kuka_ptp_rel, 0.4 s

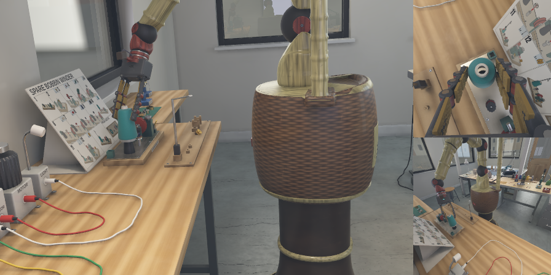R joints -5 -2 63 79 49 40 71, 570 185 148, 12 49 -86, 97 -24 0, 50. Torso joints 253. Base. Camera -76 1525 471, 27 -92 -28, -96 -26 -7

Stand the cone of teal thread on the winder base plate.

PTP_REL {A1 -0.05, A2 0.75, A3 0.67, A4 -0.49, A5 0.87, A6 -0.63, A7 -1.08}
GRIP(40.6)
